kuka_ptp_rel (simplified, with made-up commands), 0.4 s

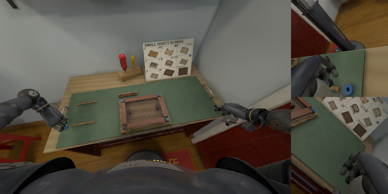R joints 79 112 -104 131 71 -32 8, 334 -406 958, -1 0 -100, 96 30 -1, 17, tips 17 24 107, 17 70 108, 6 43 74, -10 40 66, -21 39 60. L joints 11 73 -25 79 -80 102 42, 321 508 869, 0 0 -100, 68 73 0, 22, tips 17 -21 106, 17 -72 108, 7 -44 74, -10 -40 66, -21 -39 60. Torso joints 755. Base. Head 0 55. Camera 122 0 1456, 57 0 -82, 0 -100 0

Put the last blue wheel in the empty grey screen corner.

L: PTP_REL {A1 4.78, A2 -2.40, A3 -4.30, A4 1.82, A5 -8.78, A6 5.39, A7 -11.13}
L: GRIP(21.5)
